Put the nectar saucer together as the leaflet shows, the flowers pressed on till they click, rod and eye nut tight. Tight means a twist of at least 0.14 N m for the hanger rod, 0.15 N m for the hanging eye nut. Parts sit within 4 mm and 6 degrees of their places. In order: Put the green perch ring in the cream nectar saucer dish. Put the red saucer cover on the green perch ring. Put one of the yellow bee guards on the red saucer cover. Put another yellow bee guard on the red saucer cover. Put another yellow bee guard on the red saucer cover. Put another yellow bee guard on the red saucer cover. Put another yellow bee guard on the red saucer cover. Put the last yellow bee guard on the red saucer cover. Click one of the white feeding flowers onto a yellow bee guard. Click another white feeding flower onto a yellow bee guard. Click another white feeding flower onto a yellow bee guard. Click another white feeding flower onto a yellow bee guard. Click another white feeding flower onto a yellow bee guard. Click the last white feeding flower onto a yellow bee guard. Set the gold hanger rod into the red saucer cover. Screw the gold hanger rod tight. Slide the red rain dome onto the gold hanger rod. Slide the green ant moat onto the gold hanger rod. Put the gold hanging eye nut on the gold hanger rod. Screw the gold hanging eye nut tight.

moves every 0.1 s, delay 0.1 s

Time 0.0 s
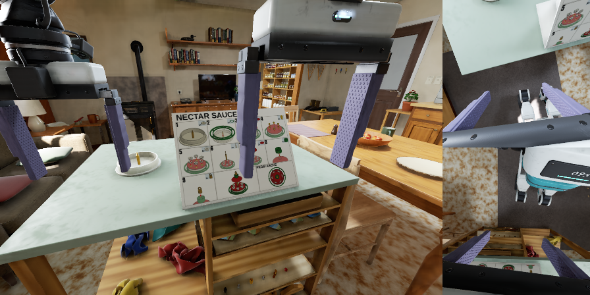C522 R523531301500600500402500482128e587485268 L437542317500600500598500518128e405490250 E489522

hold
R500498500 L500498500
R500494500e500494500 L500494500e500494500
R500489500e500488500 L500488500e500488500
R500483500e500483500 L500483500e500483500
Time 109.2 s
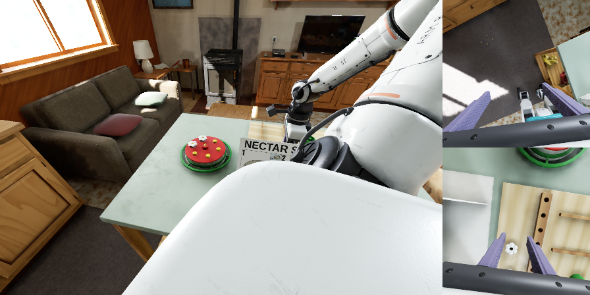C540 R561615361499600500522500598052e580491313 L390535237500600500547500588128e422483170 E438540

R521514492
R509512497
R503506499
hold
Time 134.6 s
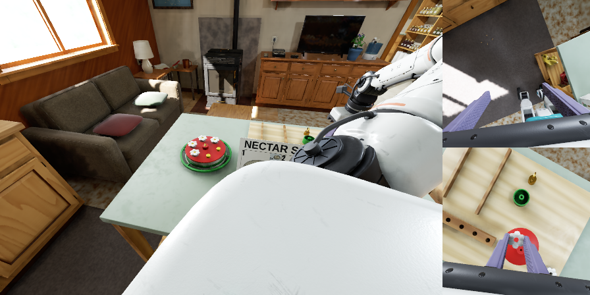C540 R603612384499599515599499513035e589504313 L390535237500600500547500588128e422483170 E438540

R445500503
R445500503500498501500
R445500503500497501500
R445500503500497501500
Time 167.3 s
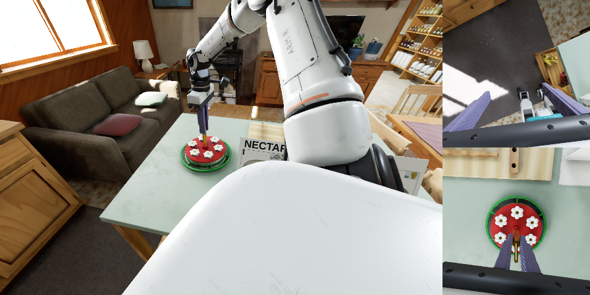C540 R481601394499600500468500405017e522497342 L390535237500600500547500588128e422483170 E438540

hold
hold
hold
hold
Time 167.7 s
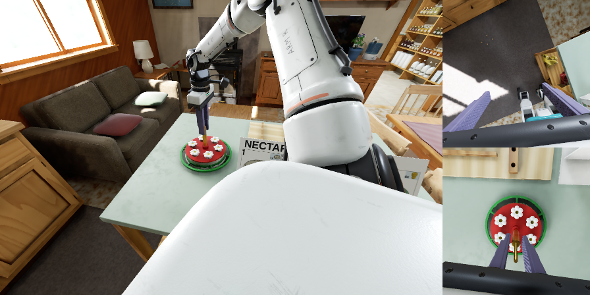C540 R481602394499600500468500405028e522497342 L390535236500600500547500588128e422483170 E438540

R500500500500488500500
R500500500500467500500e513507507
R501500500500453500500
R501500501500449500500
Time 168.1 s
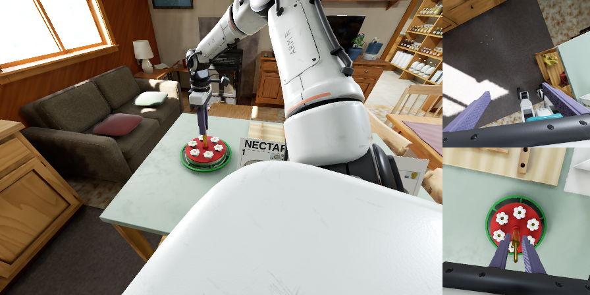C540 R481602394499600500500500400028e526499345 L390535237500600500547500588128e422483170 E438540

R500500500500448500500
R499500500500448500500
R500500500500448500500
R500500500500449500500
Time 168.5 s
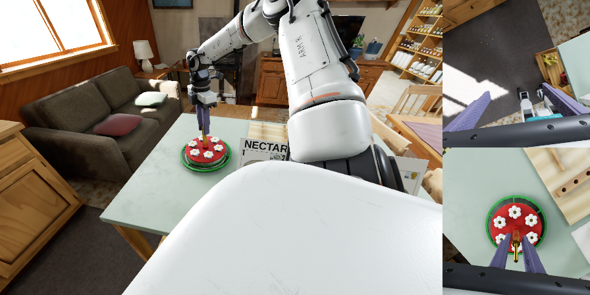C540 R481602394500600500571500430028e532504347 L390535237500600500547500588128e422483170 E438540

R500500500500449500500
R500500500500449500500
R500500500500448500500
R500500500500448500500
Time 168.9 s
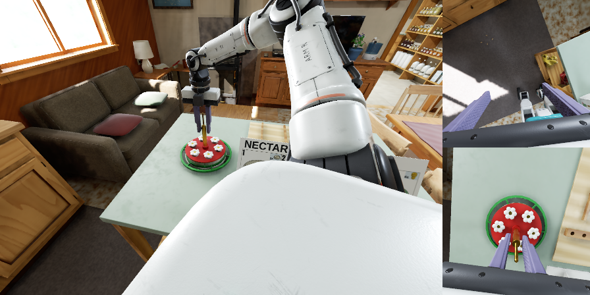C540 R481602394500600499600500501028e535508349 L390535237500600500547500588128e422483170 E438540

R500500500500449501500
R500500500500449501500
R500500500500448500500
R500500500500448500500
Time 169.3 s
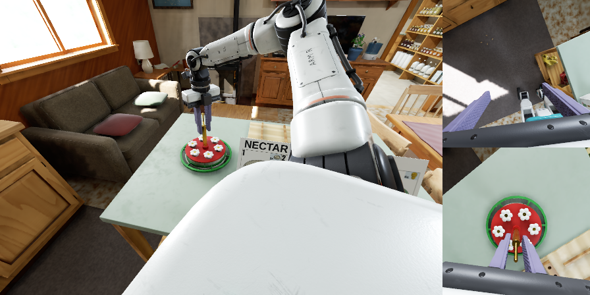C540 R481601394500600500570500571028e538512351 L390535236500600500547500588128e422483170 E438540

R500501500500449500500
R500501499500449500500
R500500500500448500500
R500499500500448500500e504509503
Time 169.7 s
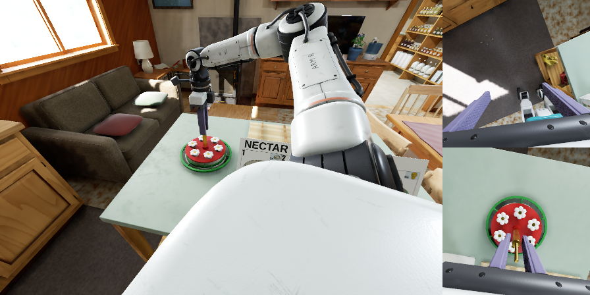C540 R481602394500600500499500600028e540515352 L390535236500600500547500588128e422483170 E438540

R500500500500449500500
R500501500500449500500
R500500500500448500500
R500500500500448500500
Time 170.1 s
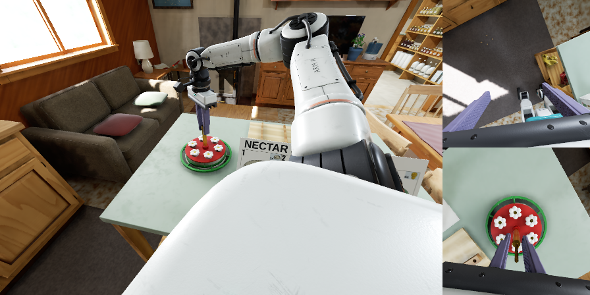C540 R481602394500600501428500570028e542518352 L390535236500600500547500588128e422483170 E438540

R500500500500449500500
R500500500500449499500
R500500500500448499500
R500500500500448500500e502507502
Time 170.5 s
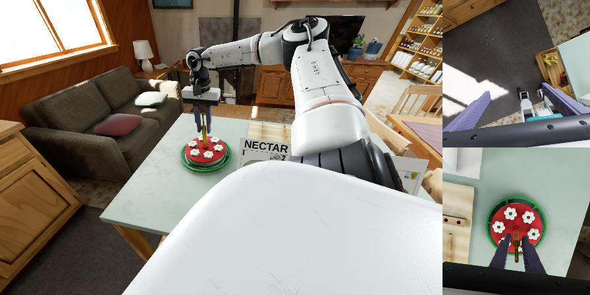C540 R481602394500600501400500498028e542519353 L390535237500600500547500588128e422483170 E438540

R500500500500460500500
R500501500500481500500
hold
hold
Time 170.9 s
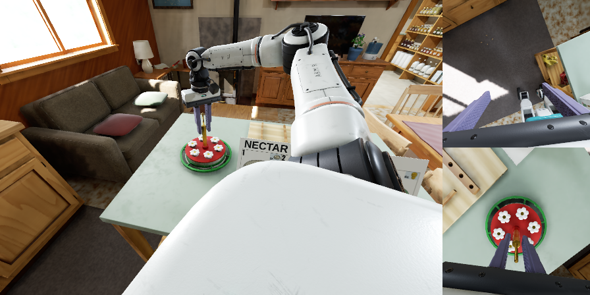C540 R481602394500600500412500453028e543521353 L390535236500600500547500588128e422483170 E438540

R500499500500501500472
hold
R500500500500500500500
hold
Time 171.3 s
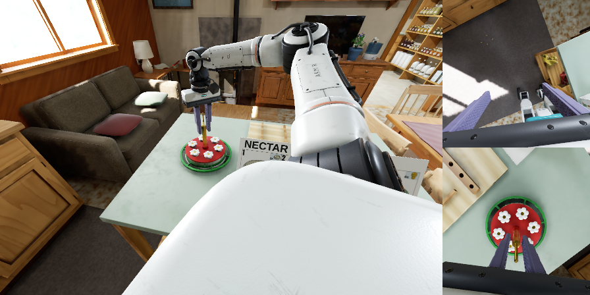C540 R481601394500600500411500454028e543521353 L390535237500600500547500588128e422483170 E438540

hold
hold
R500500500500512500500
R500500500500534500500
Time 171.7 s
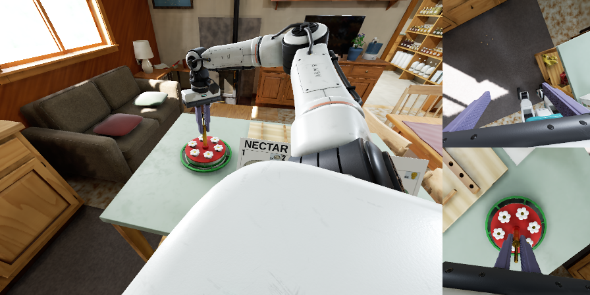C540 R481602394500600500408500460017e543521353 L390535237500600500547500588128e422483170 E438540

R500500500500550500500
R500500500500554500500
R500500500500555500500e497497500
R500500500500555500500
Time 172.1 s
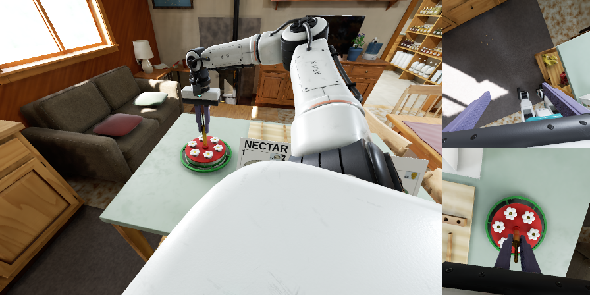C540 R481602394500600500407500537017e542519353 L390535237500600500547500588128e422483170 E438540

R500500500500554500500
R500500500500554500500
R500500500500555500500
R500500500500555500500e498496499
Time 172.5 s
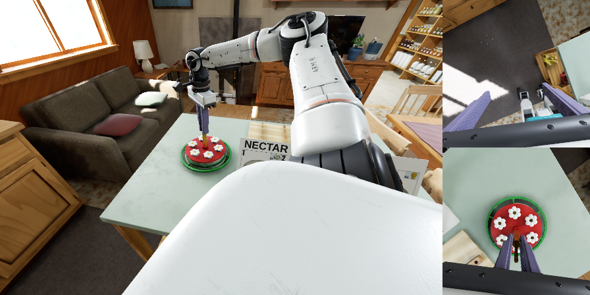C540 R481602394500600500465500594017e540516352 L390535237500600500547500588128e422483170 E438540

R500500500500555500500
R500500500500554500500
R500500500500554500500
R500500500500555500500
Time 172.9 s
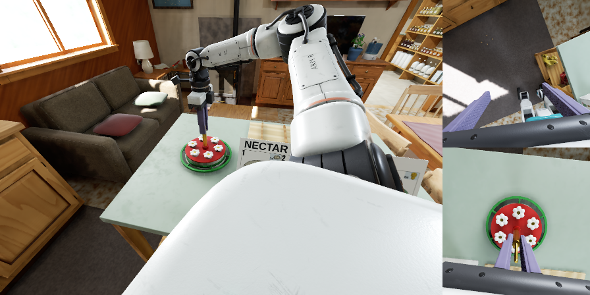C540 R481602394500600500546500589017e539513351 L390535237500600500547500588128e422483170 E438540

R500500499500555500500
R500500499500555500500
R500500499500554500500
R500501499500554500500
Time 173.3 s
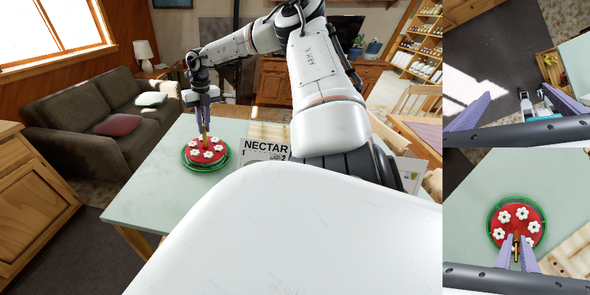C540 R481602394500600500597500526017e536509350 L390535236500600500547500588128e422483170 E438540

R500501499500555500500e494493497
R500501499500555500500
R500501499500554500500
R500501499500554500500
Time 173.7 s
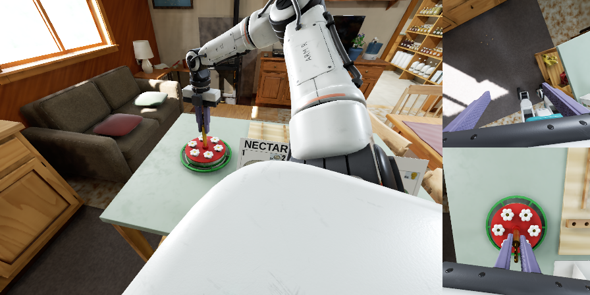C540 R481602394500600500584500446017e533505348 L390535236500600500547500588128e422483170 E438540

R500501499500555500500
R500501500500555500500
R500501500500554500500
R499501500500554500500
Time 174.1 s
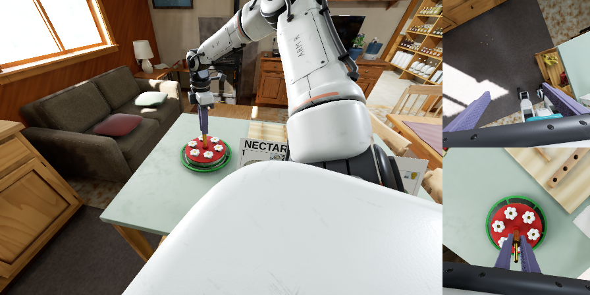C540 R481602394500600500516500401017e527500345 L390535237500600500547500588128e422483170 E438540

R499501500500554500500
R500501500500554500500
R500501500500542500500
R500501500500520500500
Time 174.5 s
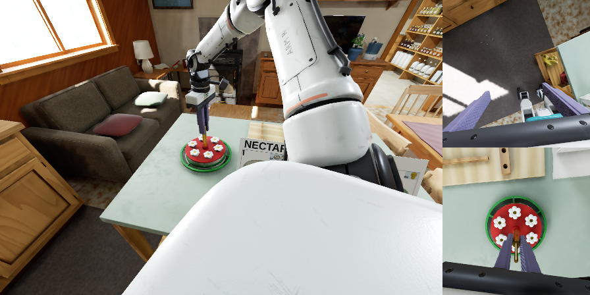C540 R481602394500600500444500417017e520496342 L390535237500600500547500588128e422483170 E438540

R500501500500505500500
hold
hold
R500501500500499500511
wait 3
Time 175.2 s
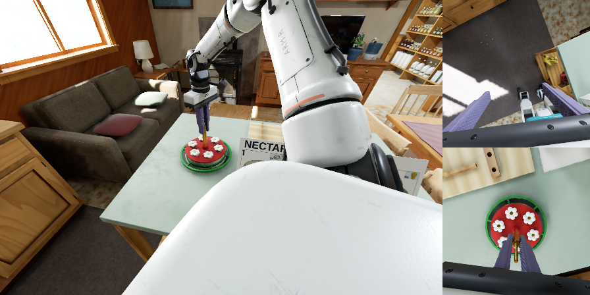C540 R481602394500600500440500420017e520496342 L390535237500600500547500588128e422483170 E438540

hold
hold
R499499500500488500500
R499499500500466500500
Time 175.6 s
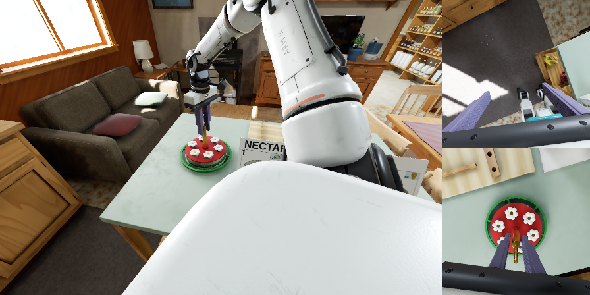C540 R481602394500600500442500418028e520497342 L390535236500600500547500588128e422483170 E438540

R500500501500450500500e519510509
R501500500500446500500
R501500500500446500500
R500500500500446500500
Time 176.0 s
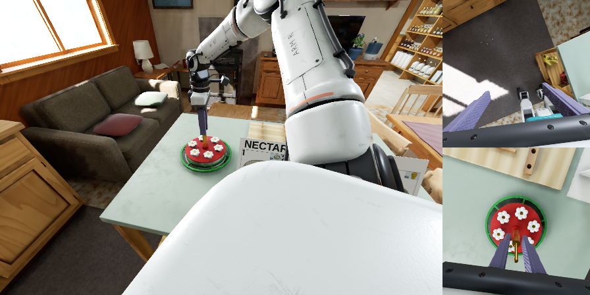C540 R481602394500600500512500401028e528501345 L390535236500600500547500588128e422483170 E438540

R499500500500446500500
R500500500500446500500
R500500500500446500500
R500500500500446500500
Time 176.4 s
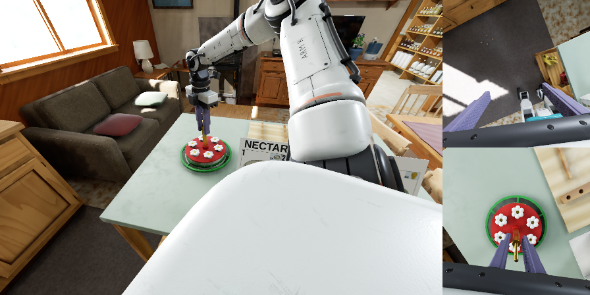C540 R481602394500600500581500442028e533505348 L390535237500600500547500588128e422483170 E438540

R500501500500446500500
R500500500500446500500
R500500500500446500500
R500500500500446500500
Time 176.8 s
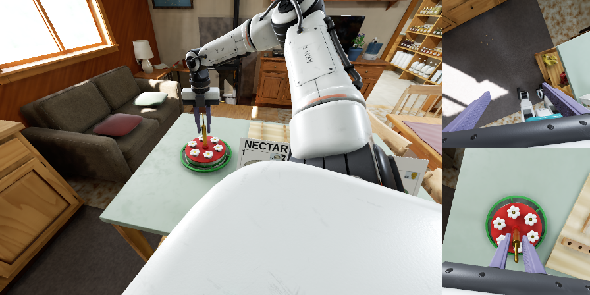C540 R481602394500600500598500520028e536510350 L390535236500600500547500588128e422483170 E438540

R500500500500446500500
R500500500499446500500
R500501500499446500500
R500501500500446500500
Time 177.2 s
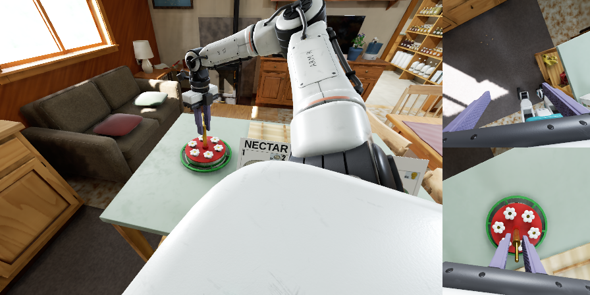C540 R481602394501600500552500586028e538513351 L390535237500600500547500588128e422483170 E438540

R500500500500445501500
R500500500500445500500
R500500500500446500500e505510503
R500500500500446500500
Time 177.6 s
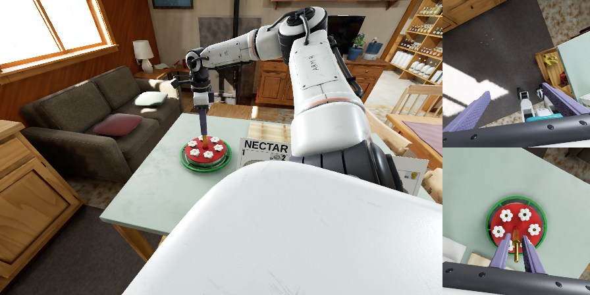C540 R481602394501600501471500596028e541517352 L390535237500600500547500588128e422483170 E438540

R500500500500446500500
R500500500500446500500
R500500500500446500500
R500500500500446500500
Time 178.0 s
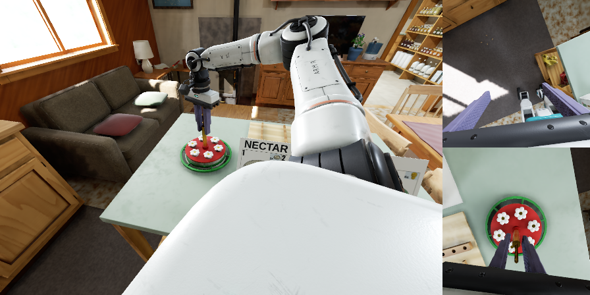C540 R481602394500600501410500544028e542519353 L390535237500600500547500588128e422483170 E438540

R500500500500446500500
R500500500500446499500
R500500500500458499500
R500500500500480500500
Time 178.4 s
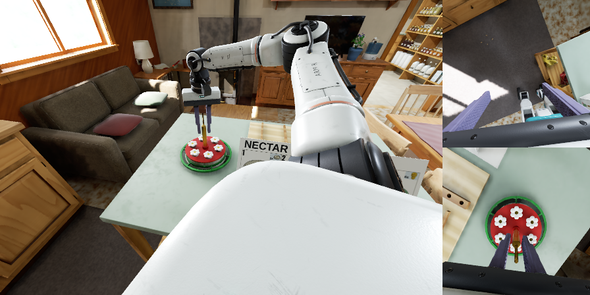C540 R481602394500600500406500466028e542520353 L390535237500600500547500588128e422483170 E438540

hold
hold
R500500500500500500472
hold
hold
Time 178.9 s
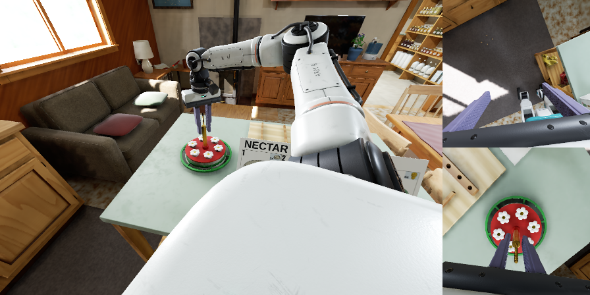C540 R481602394500600500410500457028e543521353 L390535236500600500547500588128e422483170 E438540

hold
hold
hold
R500500500500513500500e500503501
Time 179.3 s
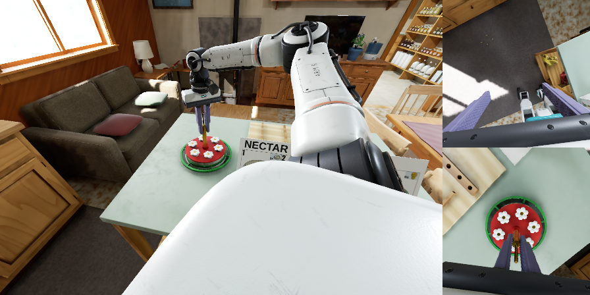C540 R481602394500600500410500457017e543521353 L390535237500600500547500588128e422483170 E438540

R500500500500535500500
R500500500500549500500
R500500500500554500500
R500500500500555500500
